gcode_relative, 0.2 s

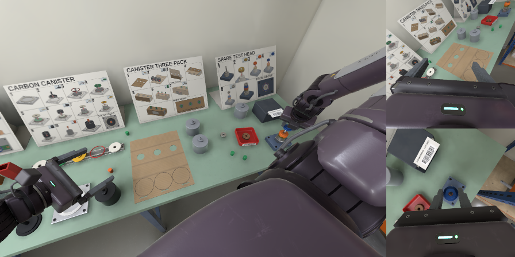R 211 -675 130, 13 -40 -91, -96 -29 0, 36. L 456 49 238, 37 -81 -45, -91 -22 -34, 110. Base. Camera 115 -49 653, 51 -40 -76, -61 -79 0

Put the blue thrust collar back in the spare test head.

T1 G91 G1 X-0.1 Y0.9 Z-2.7 A0.0 B0.0 C0.0 S0.1
